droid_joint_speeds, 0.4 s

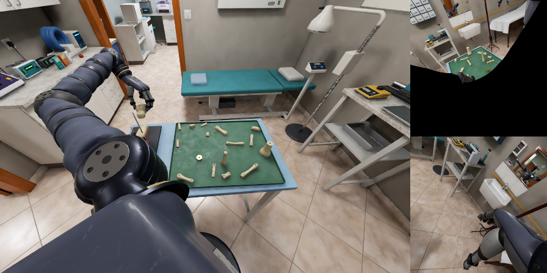R joints 40 124 -42 121 100 -45 23, 383 -492 285, 0 0 -100, 99 -17 0, 96, tips 15 -12 123, 21 106 124, 4 106 125, -13 107 122, -28 104 102. L joints 99 107 -91 61 124 -112 -76, 205 649 220, -25 -25 -94, -69 73 -2, 45, tips 14 -16 124, 24 -77 126, 6 -75 125, -9 -40 59, -20 -38 57. Torso joints 721. Base. Head 51 48. Camera 100 62 591, 43 52 -74, 77 -63 0

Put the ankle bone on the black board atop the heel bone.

[0.00, 0.00, 0.00, 0.00, 0.00, 0.00, 0.00, 0.00, 0.000, 0.000, 0.000, 0.000, 0.000, 0.000, 0.000, 0.000, 0.000, 0.000, 0.000, 0.000, 0.000, 0.000, 0.000, -0.45, 0.01, 0.17, -0.39, 0.14, 0.03, -0.24, 0.69, 0.000, 0.000, 0.000, 0.000, 0.000, 0.000, 0.000, 0.000, 0.000, 0.000, 0.000, 0.000, 0.000, 0.000, 0.000, 0.000, 0.000, 0.000, 0.000, 0.00, 0.00]
